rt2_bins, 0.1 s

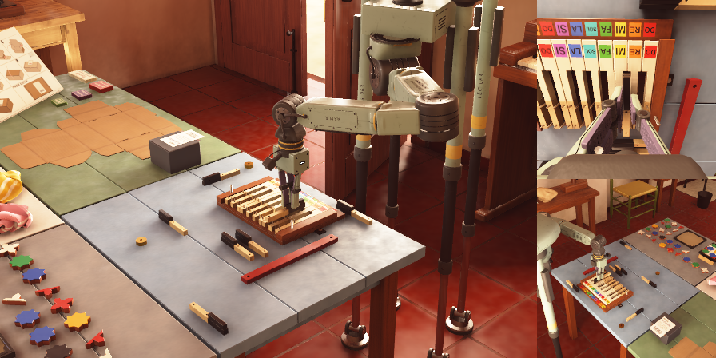R 544 -135 67, 0 0 -100, 34 94 0, 10. Base. Camera 2043 744 999, -76 -48 -45, -52 85 -3

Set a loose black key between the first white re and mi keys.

0 128 128 126 128 128 128 255 128 128 128
